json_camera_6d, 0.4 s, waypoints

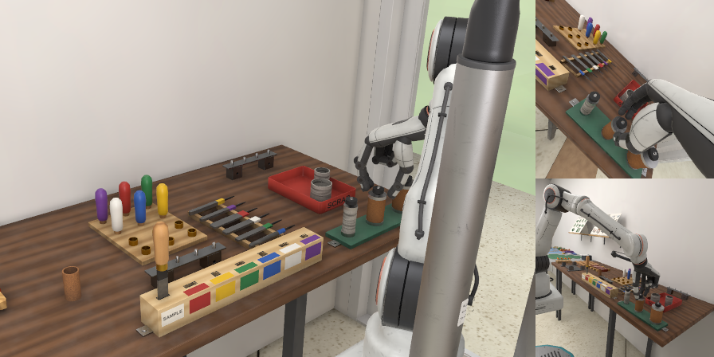R 268 19 1477, -10 90 43, -82 -32 47, 42, tips 21 35 177, 33 98 178, 9 98 178, -14 57 94, -30 55 85. Base. Camera 1512, 4 -91 -40
{"arm": {"position": [0.268, 0.019, 1.477], "rotation": [-0.560, 0.306, -0.770, -0.822, -0.316, 0.473], "gripper": 0.042, "thumb": [0.021, 0.035, 0.177], "index": [0.033, 0.098, 0.178], "middle": [0.009, 0.098, 0.178], "ring": [-0.014, 0.057, 0.094], "little": [-0.030, 0.055, 0.085]}, "base": [0.000, 0.000, 0.000]}

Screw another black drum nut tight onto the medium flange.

{"arm": {"position": [0.268, 0.019, 1.477], "rotation": [-0.561, 0.310, -0.768, -0.823, -0.313, 0.475], "gripper": 0.032, "thumb": [0.021, 0.040, 0.177], "index": [0.033, 0.091, 0.178], "middle": [0.009, 0.093, 0.178], "ring": [-0.014, 0.057, 0.093], "little": [-0.030, 0.055, 0.085]}, "base": [0.000, 0.000, 0.000]}
